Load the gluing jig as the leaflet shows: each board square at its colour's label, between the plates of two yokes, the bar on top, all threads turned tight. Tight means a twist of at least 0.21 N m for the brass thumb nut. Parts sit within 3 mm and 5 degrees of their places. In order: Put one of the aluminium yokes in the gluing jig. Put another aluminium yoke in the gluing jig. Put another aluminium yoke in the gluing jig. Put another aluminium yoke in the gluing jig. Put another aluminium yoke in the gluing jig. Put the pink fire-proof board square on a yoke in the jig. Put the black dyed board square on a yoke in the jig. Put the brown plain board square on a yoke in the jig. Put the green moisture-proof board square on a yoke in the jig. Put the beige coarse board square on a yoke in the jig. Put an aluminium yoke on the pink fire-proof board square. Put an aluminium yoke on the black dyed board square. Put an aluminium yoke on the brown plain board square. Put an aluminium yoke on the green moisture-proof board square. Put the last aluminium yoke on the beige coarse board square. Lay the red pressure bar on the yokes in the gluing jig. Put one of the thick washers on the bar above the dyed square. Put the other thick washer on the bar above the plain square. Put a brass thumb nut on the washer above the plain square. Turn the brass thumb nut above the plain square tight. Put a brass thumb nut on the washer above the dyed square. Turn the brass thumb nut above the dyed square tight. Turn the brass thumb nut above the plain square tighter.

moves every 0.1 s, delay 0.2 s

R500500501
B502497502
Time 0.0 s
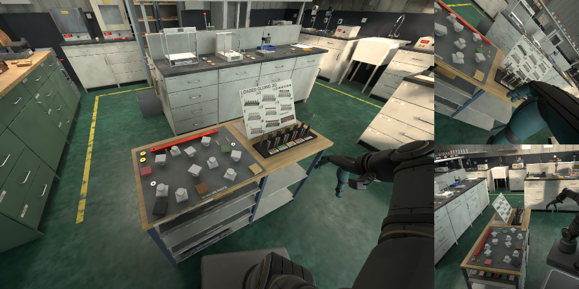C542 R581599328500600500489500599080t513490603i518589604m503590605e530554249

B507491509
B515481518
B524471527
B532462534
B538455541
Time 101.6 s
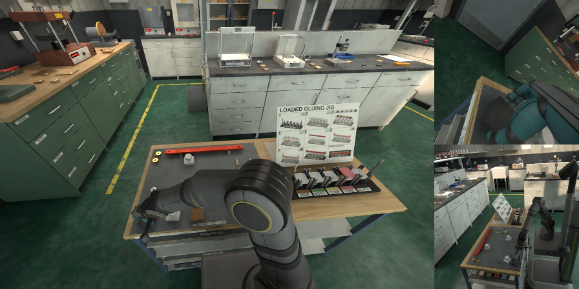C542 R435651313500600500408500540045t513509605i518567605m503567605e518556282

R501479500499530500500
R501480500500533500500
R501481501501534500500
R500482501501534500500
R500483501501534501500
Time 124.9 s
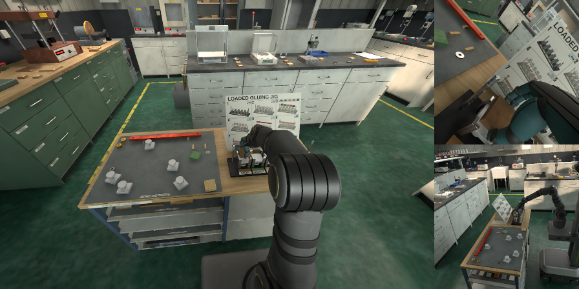C542 R531634390500600500490500599045t513510604i518568605m503568605e533554293

R500504500
R500504500
R500503500
hold
R500501500
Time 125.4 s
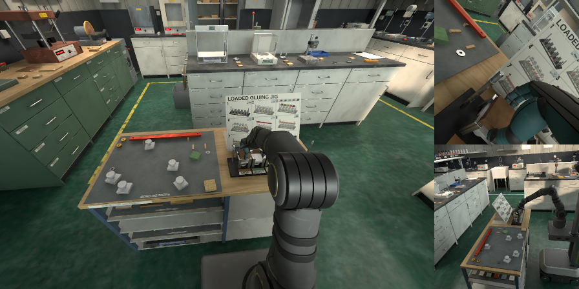C542 R531636390500600500490500600045t513510604i518568605m503568605e533555294

hold
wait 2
R501505500
R501510500
R501513500
R501512500
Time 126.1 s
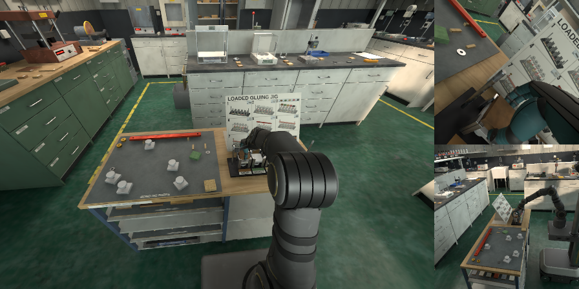C542 R531638390500600500490500599045t513510604i518568605m503568605e533555295

R500508501
hold
hold
hold
Rt500507500i500495500m500497500
Rt500501500i500501500m500500501
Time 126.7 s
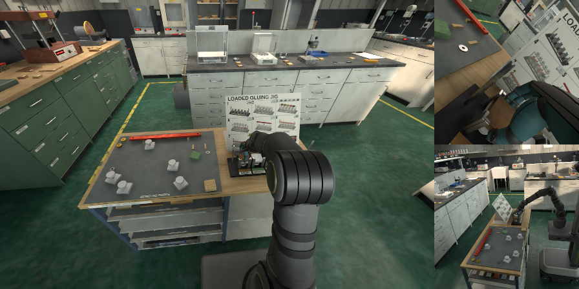C542 R531641390500600500490500599048t513509604i518569605m503569606e533556296

Rt500499500m500501500
Rt500499500i500502500m500502500
Rt500498500i500502500m500502499
Rt500498500i500503500m500503500
Rt500496500i500504500m500504500
Rt500497500m500503500
Rt500499500
hold
R501494500
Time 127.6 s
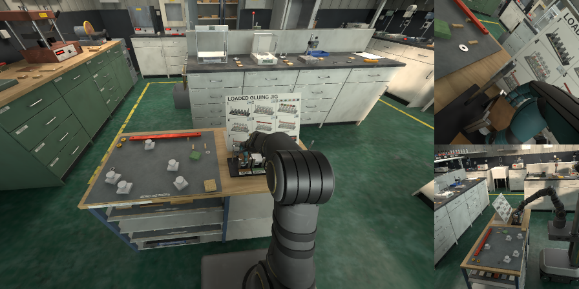C542 R531641390500600500490500599056t513505604i518574605m503574606e533556296

R501484500
R499470500500501500500
R495455501500502500500
R485448503500505500500
R472447507500508500500
R457458510500511500500
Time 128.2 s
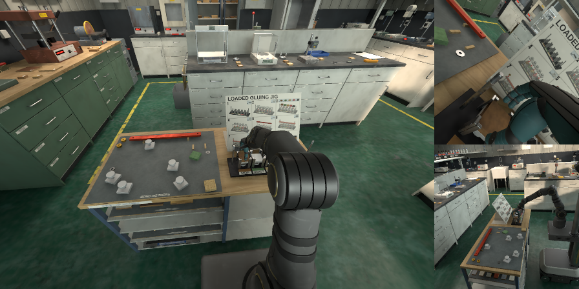C542 R530630385500600500493500600056t513505604i518574605m503574606e530552286

R446473513500513499500e473505504
R439490514500514499500
R435502515500515500500
R435512515500515500500
R437519514501515501500
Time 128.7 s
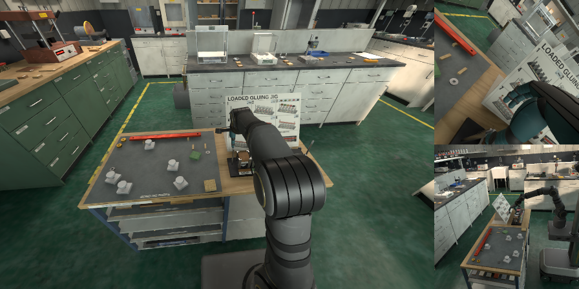C542 R508618395500600500509500600056t513505604i518574605m503574606e521556293

R438525514501515500500
R440529513501514500500
R443532513500513500500
R447534512500511501500
R456534510500508501500
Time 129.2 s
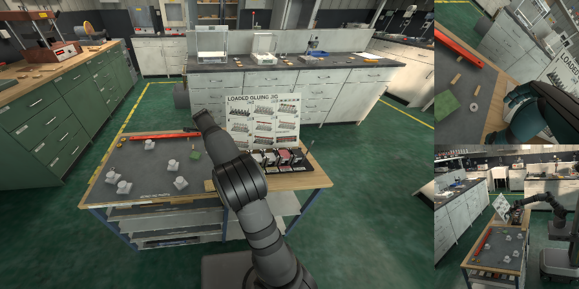C542 R485627400501600500528500596056t513505604i518574605m503574606e504569302

R467531507
R480523505
hold
hold
hold
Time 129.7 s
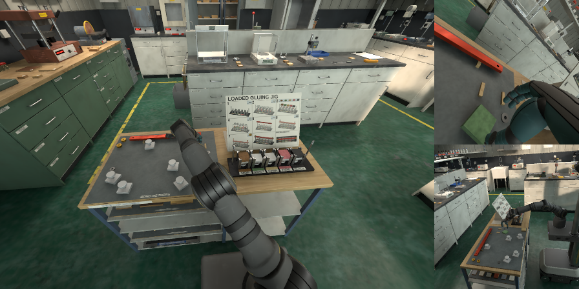C542 R470638399500600499538501592056t513505604i518574605m503574606e495580303

hold
hold
hold
R502499500
hold
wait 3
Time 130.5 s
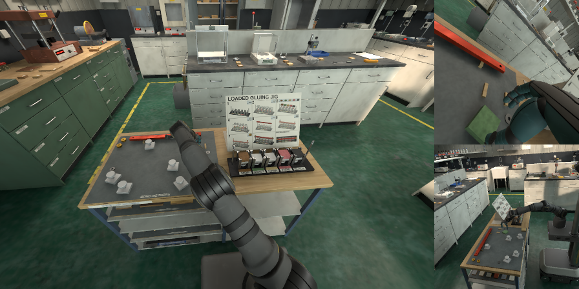C542 R470638399500600500538500593056t513505604i518574605m503574606e495580303

R501510500
R500520500
R500529500
R500529500
R501526500
R501521500
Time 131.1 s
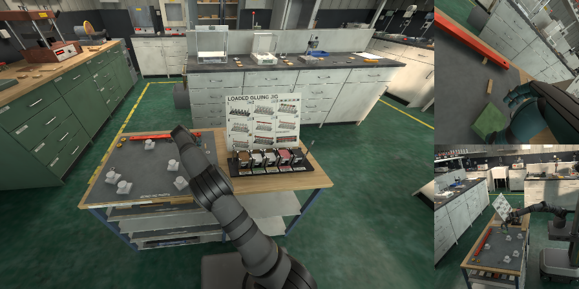C542 R470646399500600500538500593056t513505604i518574605m503574606e494582304

R501512500
hold
R501501500
hold
hold
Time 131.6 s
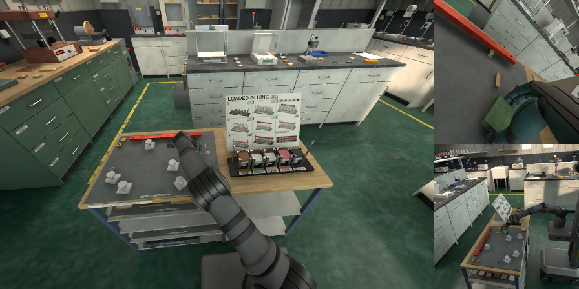C542 R470651399500600500538500593056t513505604i518574605m503574606e493584304

Rt500505500i500495500m500495500
hold
Rt500505500i500495500m500495500
Rt500505500i500495500m500495500
Rt499500500i499500500m500499500
Rt500505500i500497500m500498499
Rt500511499i500494499m500497499
Rt501515498i500491499m500496499
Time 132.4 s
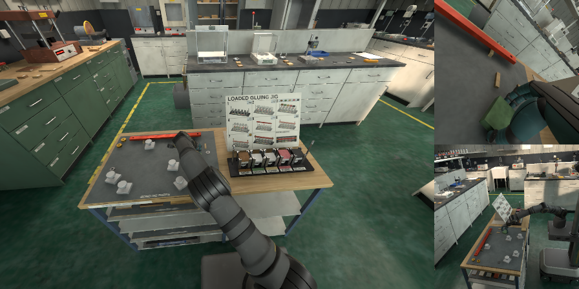C542 R470651399500600500538500593048t513508605i518569605m503569606e493584304

R501494500
R502484500501499500500t501515498i499491499m501494499
R508469500501498500500
R517456500500496500500
R530449501500494500500m500494499
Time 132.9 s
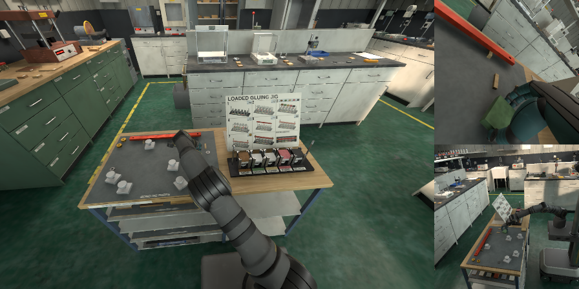C542 R470648399500600500537500593045t513510604i518568605m504568605e494582303

R543450502500492500500
R553455504500491500500
R560462505499490500500
R564469505499489500500
R567474503500488500500
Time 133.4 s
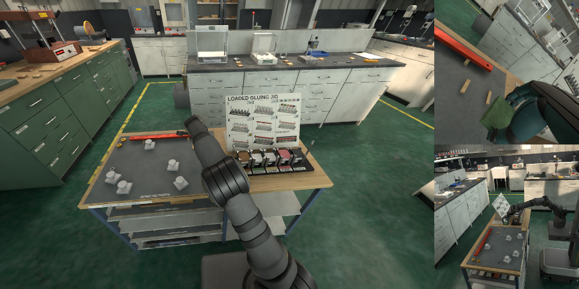C542 R487629400500600500527500596045t513510604i517568605m503568605e505568300

R569479499500488500500
R569483494500488500500
R569488488499488500500
R568493482499488500500
R567498477500488500500
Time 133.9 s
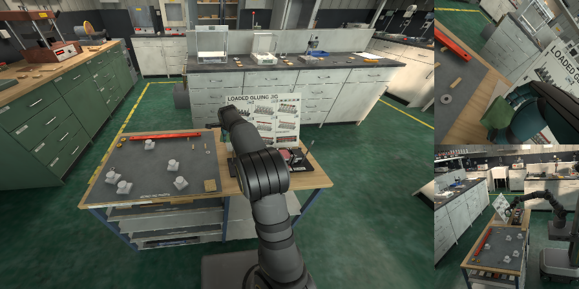C542 R514620399500600500510500599045t513510604i517568605m503568605e522558296

R566504474500489500500
R562512475500490500500
R558523477499492500500
R546530483499494500500
R530532490
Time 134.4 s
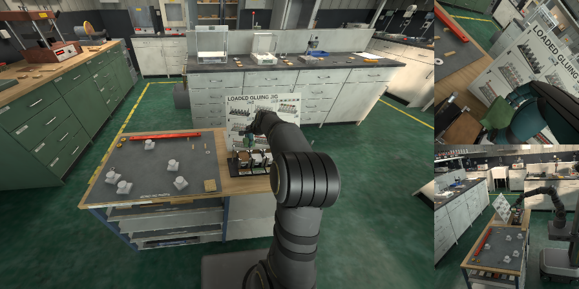C542 R540624394499600500493500600045t513510604i517568605m503568605e536555294

R515526495
R505516498500499499500
hold
hold
hold
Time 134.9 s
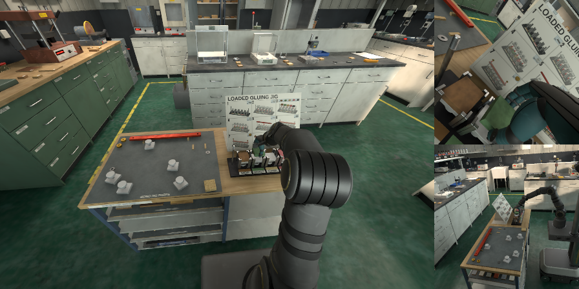C542 R548632386500600500492500600045t513510604i517568605m503568605e538554290

hold
hold
R500500501
R499500501
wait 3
R500502500
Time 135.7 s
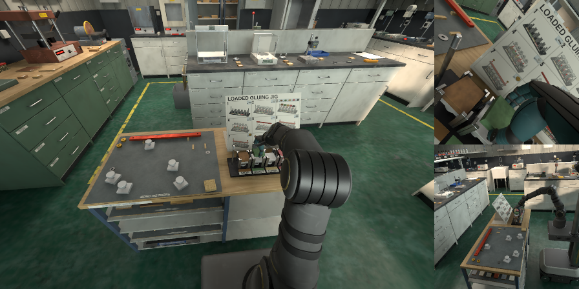C542 R548632386500600500492500600045t513510604i517568605m503568605e537554290

R500504500
R500506500
R500506500
R500505500
R501504500
R501503500
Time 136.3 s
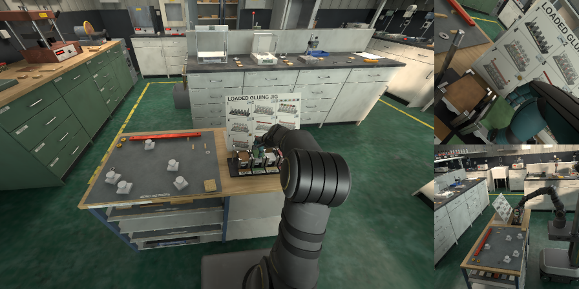C542 R548636392500600500490500600045t513510604i517568605m503568605e539556296

hold
R500501500
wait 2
R500505500
R500510500t500514498i501491499m500494499
R500513500
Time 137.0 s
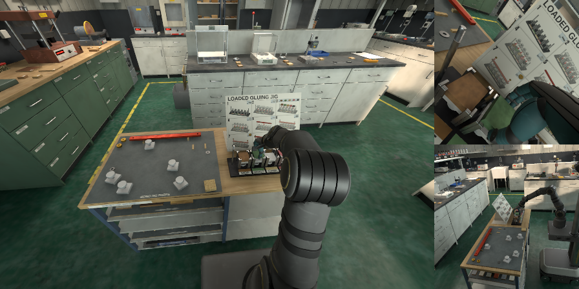C542 R548636392500600500490500600045t513510604i517568605m503568605e539556297

R500512501
R500508500
hold
R500501500
hold
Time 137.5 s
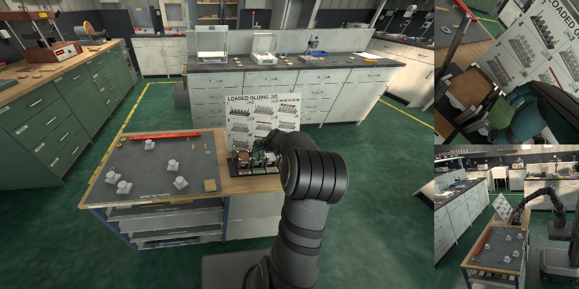C542 R548641392500600500490500600045t512510604i519568605m503568605e540557298

hold
Rt501507500i500496500m500497500
Rt500501500i500500501m500499500
Rt500499500i500501500m500501500
Rt500499500i500501500m500502500
Rt500498500i500502500m500502500
Rt500497500i500503500m500503500
Rt500496500i500504500m500503500
Rt500497500
hold
Ri499500500
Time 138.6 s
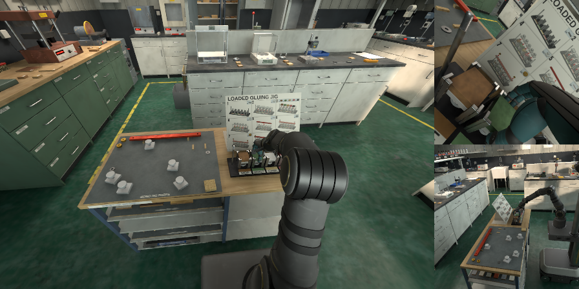C542 R548641392500600500490500600056t512505604i519574605m503573605e540557298

R501494500i499500500
R500485500
R493473499
R480465497500499500500t501501500
R463465496
R448473498500498500500
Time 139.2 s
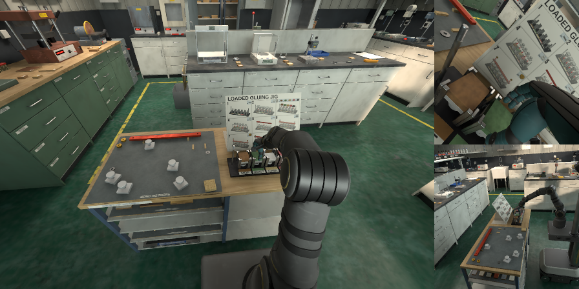C542 R546633385500600500491500600056t512504604i518574605m503573605e537554290

R438483499
R434490499500498500500
R434494493500498500500
R435498484500497501500
R441502472500497501500
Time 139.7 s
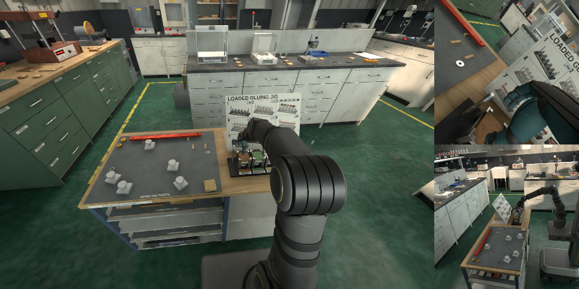C542 R522625385501600500489500599055t513505604i518574605m503573605e530552285

R448506460500497501500
R457509451500497500500
R464512445
R468516444500498500500
R470521447
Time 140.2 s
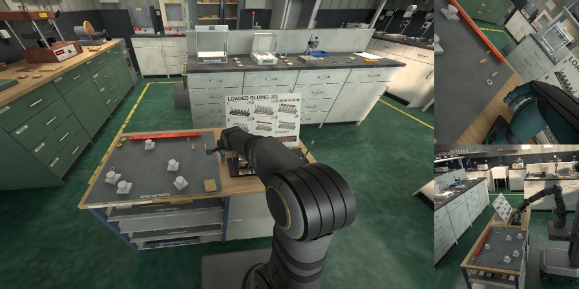C542 R501629374500600500483500599055t513505604i518574605m503573605e530551280

R474525457499498501500
R481526471
R489522485
R495514494
hold
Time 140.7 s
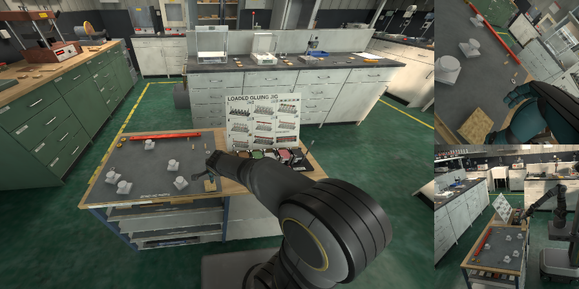C542 R491639358500600500481500598055t513505604i518574605m503573605e531550275

R500501500500500500500
hold
hold
hold
hold
